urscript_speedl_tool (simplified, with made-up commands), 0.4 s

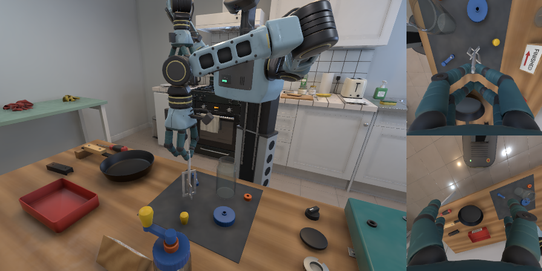R -79 33 784, 0 100 0, 64 0 -76, 112, tips 19 -66 131, 19 66 131, -19 66 131, -19 -66 131. L -57 244 472, 0 100 0, -47 0 -88, 2, tips 19 7 131, 19 -11 131, -19 -5 130, -19 5 130. Base. Camera 410, 0 37 93, 100 -1 0

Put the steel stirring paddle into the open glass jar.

right: speedl(in_tool([0.000, -0.001, 0.000, 0.00, 0.00, 0.00]), a=5)
right: rq_move(0)
right: set_thumb([0.000, 0.000, 0.000])
right: set_index([0.000, 0.000, 0.000])
right: set_middle([0.000, 0.000, 0.000])
right: set_ring([0.000, 0.000, 0.000])
left: speedl(in_tool([0.088, -0.089, -0.184, -0.01, 0.00, -0.49]), a=5)
left: rq_move(255)
left: set_thumb([0.000, 0.000, 0.000])
left: set_index([0.000, 0.000, 0.000])
left: set_middle([0.000, 0.000, 0.000])
left: set_ring([0.000, 0.000, 0.000])
set_base([0.000, 0.000, 0.000])
